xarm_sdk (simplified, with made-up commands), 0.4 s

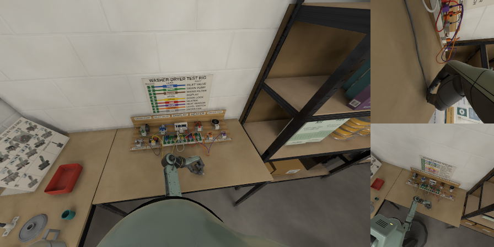R 414 -226 836, -58 -45 -68, 60 -80 2, 0, tips 19 43 147, 21 71 149, 9 52 78, -13 50 70. Base. Head -17 46. Camera 107 -23 1667, 67 -20 -72, -29 -96 0
arm.set_servo_cartesian([414.2, -225.7, 836.1, 178.3, 46.9, 35.4])
arm.set_gripper_position(2)
arm.move_thumb(19.3, 42.6, 146.8)
arm.move_index(21.4, 71.5, 148.7)
arm.move_middle(8.5, 52.4, 78.5)
arm.move_ring(-13.2, 49.9, 70.1)
base.move(0.0, 0.0, 0.0)
head.move(-17.0, 45.8)

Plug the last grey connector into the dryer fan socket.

arm.set_servo_cartesian([410.8, -240.4, 873.1, 178.3, 46.2, 34.9])
arm.set_gripper_position(0)
arm.move_thumb(21.3, 56.4, 142.9)
arm.move_index(23.4, 57.2, 143.8)
arm.move_middle(8.6, 53.7, 75.1)
arm.move_ring(-14.3, 51.2, 67.1)
